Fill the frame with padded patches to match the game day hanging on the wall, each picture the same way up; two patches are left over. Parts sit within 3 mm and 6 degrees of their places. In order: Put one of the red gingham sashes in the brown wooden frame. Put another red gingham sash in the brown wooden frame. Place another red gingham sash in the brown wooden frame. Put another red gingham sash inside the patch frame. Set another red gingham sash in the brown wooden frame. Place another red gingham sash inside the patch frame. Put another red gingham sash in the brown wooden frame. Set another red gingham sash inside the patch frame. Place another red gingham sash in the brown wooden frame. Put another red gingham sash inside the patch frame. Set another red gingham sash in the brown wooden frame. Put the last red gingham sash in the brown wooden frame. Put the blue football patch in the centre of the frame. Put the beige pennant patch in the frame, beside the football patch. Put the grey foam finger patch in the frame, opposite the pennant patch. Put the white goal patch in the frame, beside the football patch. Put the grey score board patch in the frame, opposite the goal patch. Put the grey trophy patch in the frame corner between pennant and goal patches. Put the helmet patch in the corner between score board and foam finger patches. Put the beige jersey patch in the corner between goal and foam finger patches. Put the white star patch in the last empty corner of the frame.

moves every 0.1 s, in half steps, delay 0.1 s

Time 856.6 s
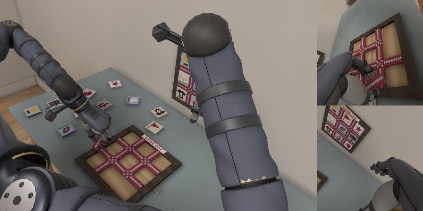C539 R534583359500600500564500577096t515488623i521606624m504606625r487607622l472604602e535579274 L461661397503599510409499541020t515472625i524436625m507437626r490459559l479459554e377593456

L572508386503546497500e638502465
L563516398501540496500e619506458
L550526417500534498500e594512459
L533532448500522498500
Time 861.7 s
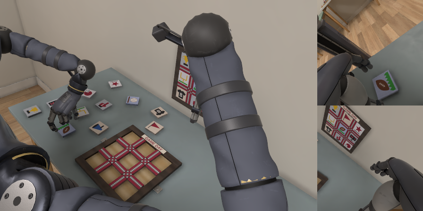C539 R534583359500600500564500577096t515488623i521606624m504606625r487607622l472604602e535579274 L421665425501600499569500572072t515497625i524410626m507409626r490460566l479461559e368599456

L495506505502504500500
hold
hold
Re499492494 L500518500t500498500i500503500m499503500e508500500
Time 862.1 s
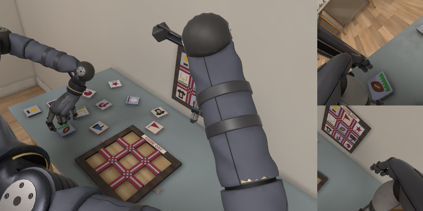C539 R534583359500600500564500577096t515488623i521606624m504606625r487607622l472604602e535579274 L420666427500600500571500570072t515497625i524410626m507409626r490460566l479461559e367600456

L502536500500498502500t500497500i500504500m499505500
L500536500t500497500i500504500
L500528500t500497500i500504500m500505500
L500514500t500497500i500505500m500505500
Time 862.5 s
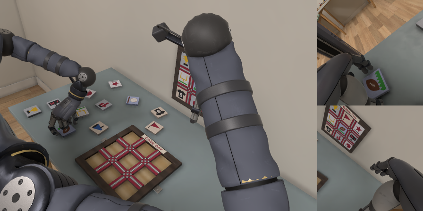C539 R534584359500600500564500577096t515488623i521606624m504606625r487607622l472604602e535578273 L420672427499600500571501571066t515494625i524413626m506413626r490460566l479461559e368601456

L500506500t500497500i500505500m500505500
L500502500t500497500i500505500m500505500
Lt500497500i500505500m500506500
Lt500497500i500505500m500506500
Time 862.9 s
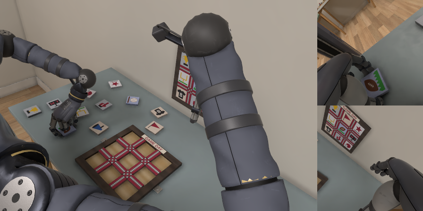C539 R534583359500600500564500577096t515488623i521606624m504606625r487607622l472604602e535578273 L420674427499600500571501571057t515491625i524419626m506419626r490460566l479461559e369602456

Lt500501500i500505500m500506500
Lt500499500i500501500m500501499
Lt500495500m500501499r500500498l500500499
L500498500r500500497l500500498
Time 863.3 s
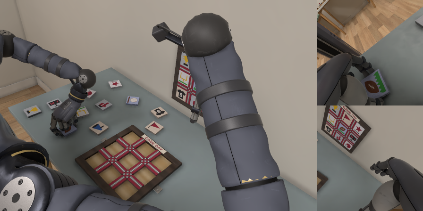C539 R534583359500600500564500577096t515488623i521606624m504606625r487607622l472604602e535578273 L420674427499600500571501571054t515492625i524423626m506423626r490460566l479461559e369602456

L500480498t500494500i500501500m500502500l500500497
L507462496502496500500i500502500r500500497
L530448485502480500500m500503500r500499498l500499498
L557448468500462500500r500499498
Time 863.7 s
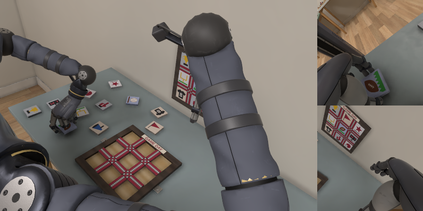C539 R534583359500600500564500577096t515488623i521606624m504606625r487607622l472604602e535578273 L421669426499600501569500573053t515490625i524422626m506422626r490460562l478461556e368601456

L585464452498442500500m500503499e541488501
L604482443500428500500e549498499
L613494439500422500500e550506497
L614498435500422498500e550506496
